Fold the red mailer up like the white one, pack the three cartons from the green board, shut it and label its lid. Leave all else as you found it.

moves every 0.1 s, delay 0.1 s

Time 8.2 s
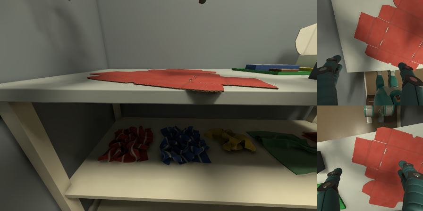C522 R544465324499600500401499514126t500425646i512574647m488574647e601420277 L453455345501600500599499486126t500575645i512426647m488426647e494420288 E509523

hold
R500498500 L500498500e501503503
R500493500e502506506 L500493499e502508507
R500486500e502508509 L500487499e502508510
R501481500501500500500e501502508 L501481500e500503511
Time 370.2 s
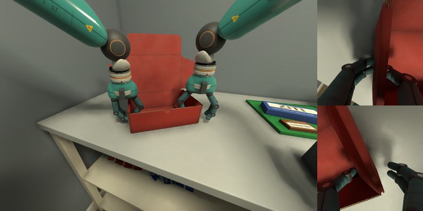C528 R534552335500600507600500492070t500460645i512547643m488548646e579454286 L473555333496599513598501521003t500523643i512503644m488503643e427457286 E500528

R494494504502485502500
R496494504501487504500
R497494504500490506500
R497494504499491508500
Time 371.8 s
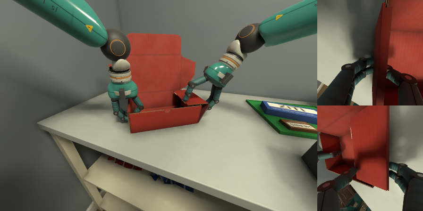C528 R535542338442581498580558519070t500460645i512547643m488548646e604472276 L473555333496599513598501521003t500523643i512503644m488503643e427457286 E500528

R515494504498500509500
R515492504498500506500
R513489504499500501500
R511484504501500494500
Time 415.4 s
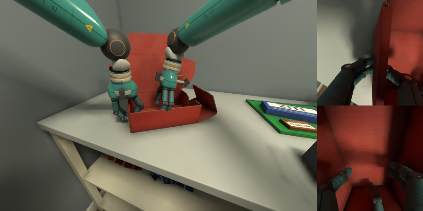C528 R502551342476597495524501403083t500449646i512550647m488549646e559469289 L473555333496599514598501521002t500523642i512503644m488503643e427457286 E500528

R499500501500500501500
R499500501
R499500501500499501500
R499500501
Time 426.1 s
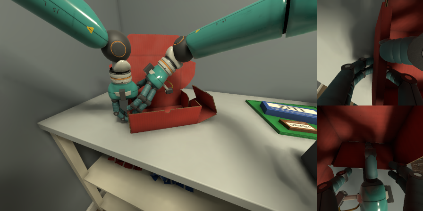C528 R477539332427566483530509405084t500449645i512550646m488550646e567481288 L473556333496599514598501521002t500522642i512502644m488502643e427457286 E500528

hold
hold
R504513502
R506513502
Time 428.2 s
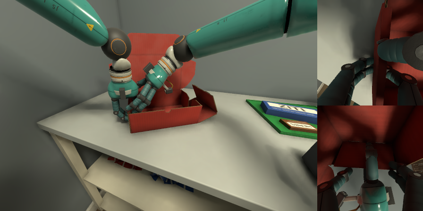C528 R478539332427566484529509405083t500450646i512550647m488551647e568480287 L473555332495599513598502521003t500523643i512503644m488503643e427456286 E500528

Rt500508499i500494500m500493500 Lt500492498i500506497m500505498
Rt500509499i500493500 Lt500501500i500499500m500499500
Rt500505500i500496500m500494500 Lt500502500i500498500m500498500
Rt500501500i500499500m500496500 Lt500502500i500496500m500496500
Rt500499500i500502500m500498500 Lt500503500i500495500m500495500
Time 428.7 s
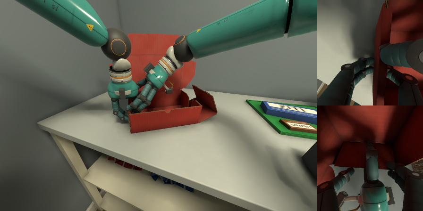C528 R478539332427566484529509405075t500455645i512545647m488549647e568480287 L473555332495599513598502521008t500526644i512501645m488501643e427456286 E500528

R503508501t500498500i500503500 Lt500513501i500479501m500478502
Rt500497500m500499500 Lt500515502i500475502m500475503
Ri500502500 Lt500515501i500477501m500478502
Rt500497500i500502500m500501500 Lt500504501i500486501m500487501
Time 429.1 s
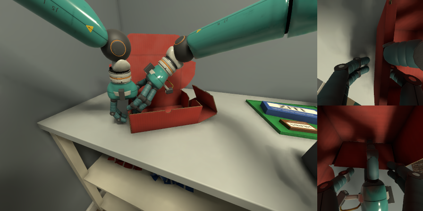C528 R478539332427566484530509405077t500454645i512547647m488548646e568480287 L472556332494599513598503521033t500536645i512486645m488486645e427457286 E500528

Lt500496500
Rt500497500 Lt500492500
Lt500492500m500498500
Lt500492500
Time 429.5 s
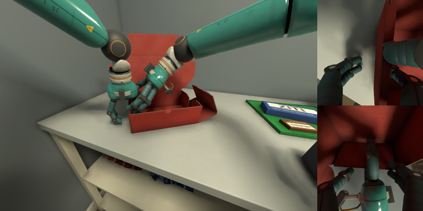C528 R478539332427566484530509405078t500453645i512548647m488548646e568480287 L473556332494599513598503521048t500538645i512473646m488474646e427457286 E500528

Rt500497500 Lt500493500
L500501500
Ri500501500
hold
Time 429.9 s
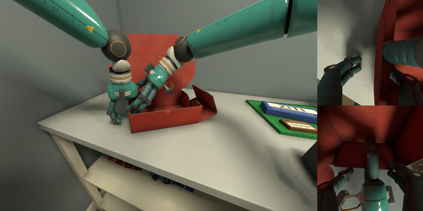C528 R478539332427566484530509405079t500453645i512549647m488548646e568480287 L473556332495599513598503521040t500530645i512473646m488472646e427457286 E500528

hold
Lt500498500
hold
hold
Lt500498500
hold
L500501501
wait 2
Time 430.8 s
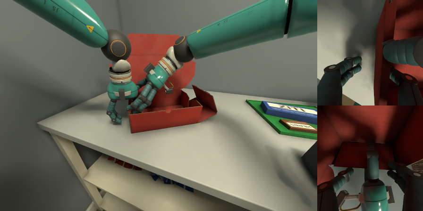C528 R478539332427566484530509405079t500452645i512549647m488548646e568480287 L473556332495599513598503521039t500529646i512473646m488472646e427457286 E500528

R504507501
R505508501
R506510502 L500500501
R506512502
R507515502 L500501501
R507517502 Lt500498499
R508520503
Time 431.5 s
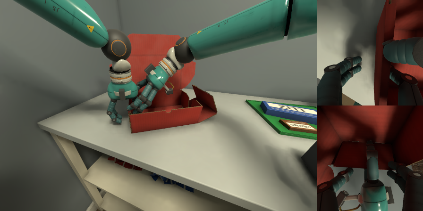C528 R478539332426565484530510405079t500452645i512549647m488547646e568481287 L473556332495599513598503521040t500529646i512473646m488472646e427457286 E500528

R508522503
R508523503
hold
hold
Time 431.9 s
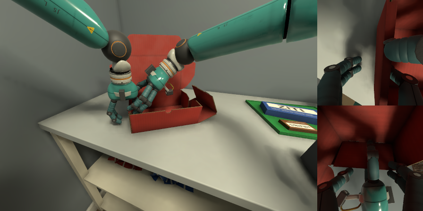C528 R478539333425564483529510405079t500452645i512549647m488548646e568482288 L473556332495599513598503521039t500529645i512473646m488472646e428457286 E500528

hold
hold
L501492503500500498500t500504500i500493500m500494500
L502484503501500497500t500510500i500489500m500490500
L502480503502499496500t500511500
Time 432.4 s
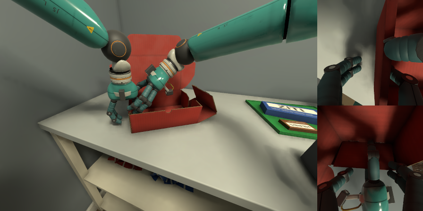C528 R478539333425564483529510405079t500452645i512549647m488548646e568482288 L473554332496599513598501521043t500530645i512470646m488470646e426455286 E500528

L503482502501499496500t500507500i500494500
R508522503 L502488503
L501494503500500499500
L501497503500500499500
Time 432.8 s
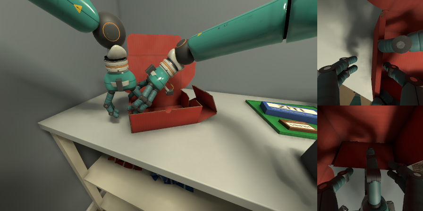C528 R478539333425564483529510405079t500452645i512549647m488548646e568482288 L474548332500599514597497522059t500539645i512463646m488463646e423452285 E500528

L501497503
L501498503500500499500
L500498502
L500498502
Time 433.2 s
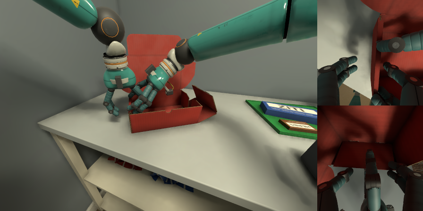C528 R478539333425564483529510405079t500452645i512549647m488548646e568482288 L474546332502599515597495522059t500539645i512463646m488463646e422451284 E500528

L500498503500499499500
R508521502 L500498503
L500498502500500499500
R508521503 L500498502500500499500
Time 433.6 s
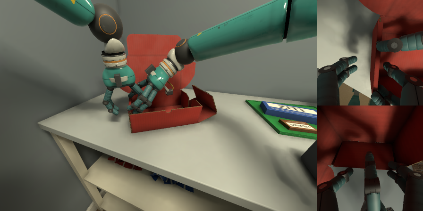C528 R478539333425564483529510405079t500452645i512549647m488548646e569482288 L474544332503599515597494523059t500539645i512463646m488463646e421450284 E500528

L500498502
L500498502500499499500
L500498502500499498500
L500496502500499497500
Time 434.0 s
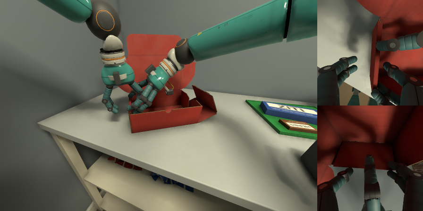C528 R478539333425565483529510405079t500452645i512549647m488548646e568482288 L474543332504599515597492523059t500539645i512463646m488463646e420450283 E500528

L499493502500499496500
L499490503500498495500
L499489502501498495500e490492495
L499491502501498496500e491492495
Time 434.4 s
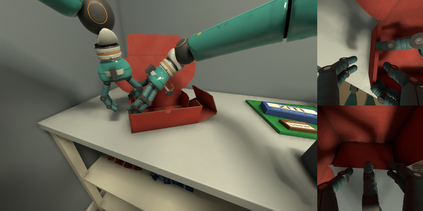C528 R478539333425565483529510405079t500452645i512549647m488548646e569482288 L474539332510598516596486526059t500539645i512463646m488463646e415447281 E500528

L499494502500498496500e493496496
R508520503 L499497502499498497500
L499498502499498498500
L499500502500498498500
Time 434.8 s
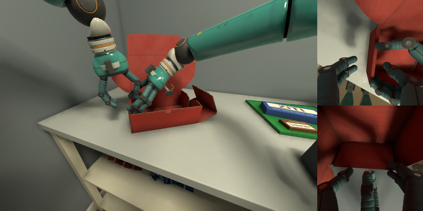C528 R478539333426565484529510405079t500452645i512549647m488548646e569482288 L473536332515597517594481528059t500539645i512463646m488463646e413446280 E500528

L499500502500497497500
L498500502499497497500
L498500502499498497500
L499501502499498498500
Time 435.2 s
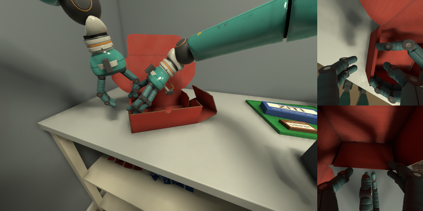C528 R478539333426565484529510405079t500452645i512549647m488548646e568482288 L473535332518597518592477532059t500539645i512463646m488463646e410446279 E500528

L500501502499498498500
L500501502
L499502502500499499500
R508519502 L499502502500498499500
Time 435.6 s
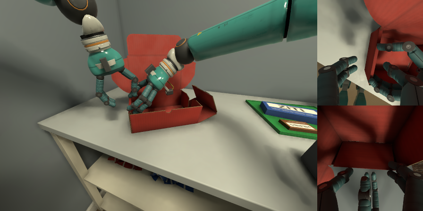C528 R478539333426565484529510405079t500452645i512549647m488548646e568482288 L472535331520596518591475534059t500539645i512463646m488463646e409446278 E500528

L499501502499498498500
L499501502499498498500
hold
L500502502499498499500
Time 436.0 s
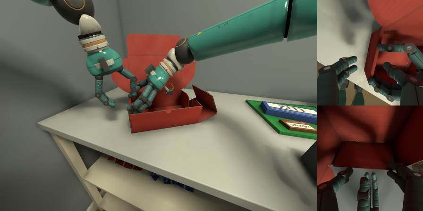C528 R478539332426565484529510405079t500452645i512549647m488548646e569482287 L472535331522596518589473537059t500539645i512463646m488463646e408447278 E500528

L499502502499498498500
L499501502499498498500
L499502502499498498500
L499502502
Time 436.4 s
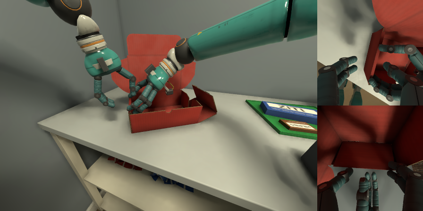C528 R478539332426565484529510405079t500452645i512549647m488548646e569482288 L471534331524595518587471540059t500539645i512463646m488463646e407447277 E500528

L499502502500498499500
L499502501499497498500
L499502501499497498500
R508518503 L499502502499498498500
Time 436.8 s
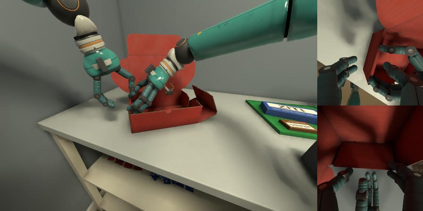C528 R478539332426565484529510405080t500452645i512549647m488548646e569482288 L471535331526595518585469543059t500539645i512463646m488463646e405447276 E500528

L499502502
L499502502500499499500
hold
hold
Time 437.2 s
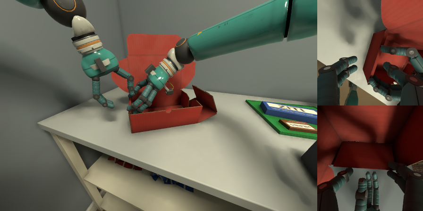C528 R478539333426565484530510405080t500452645i512549647m488548646e569482288 L470535331527594519583467544059t500539645i512463646m488463646e405448276 E500528

L501502502499500500500
hold
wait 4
L501502503
hold
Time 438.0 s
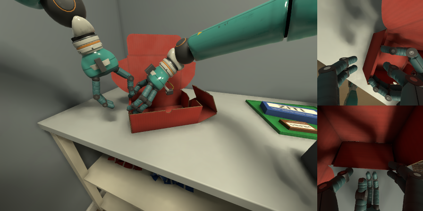C528 R478539333426565484530510405080t500452645i512549647m488548646e569482288 L470535331527594518583467545059t500539645i512463646m488463646e405448276 E500528

hold
hold
L499502502499498499500
L498502502499496497500
L497502502499495496500
